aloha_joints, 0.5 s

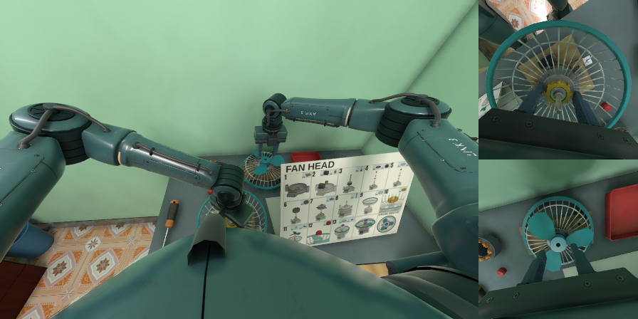R joints 84 32 -100 76 -93 76 -131, 543 -187 906, 0 -1 -100, -7 -100 1, 48. L joints 88 8 -113 113 78 -69 -120, 296 -17 883, 0 0 -100, 73 68 0, 58. Torso joints 444. Base. Head -8 48. Camera 107 -11 1370, 66 -9 -74, -14 -99 0
[1.532, 0.148, -1.972, 1.970, 1.368, -1.211, -2.098, 0.52, 1.462, 0.558, -1.738, 1.327, -1.615, 1.332, -2.288, 0.43, 0.444, 0.000, 0.000, 0.000, -0.141, 0.836]

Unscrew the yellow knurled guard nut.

[1.532, 0.148, -1.971, 1.970, 1.368, -1.212, -2.100, 0.13, 1.462, 0.558, -1.738, 1.327, -1.615, 1.332, -2.288, 0.43, 0.444, 0.000, 0.000, 0.000, -0.141, 0.836]
